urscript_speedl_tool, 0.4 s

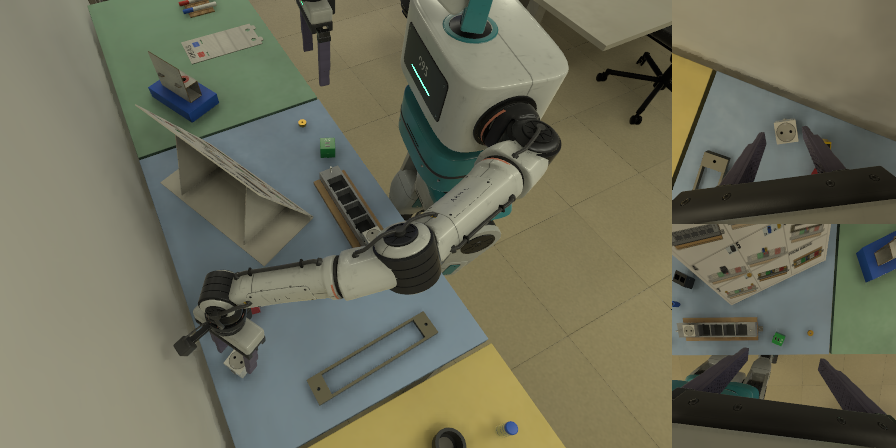R -45 640 866, 0 100 0, -31 0 95, 128. L -201 872 221, -8 99 -13, -84 0 54, 67. Base. Camera 947, 1 85 53, 100 -1 0

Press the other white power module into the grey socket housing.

speedl(in_tool([0.000, 0.000, 0.000, 0.00, 0.00, 0.00]), a=5) # right
rq_move(0) # right
speedl(in_tool([-0.006, 0.010, 0.066, 0.00, -0.03, 0.02]), a=5) # left
rq_move(122) # left
set_base([0.000, 0.000, 0.000])
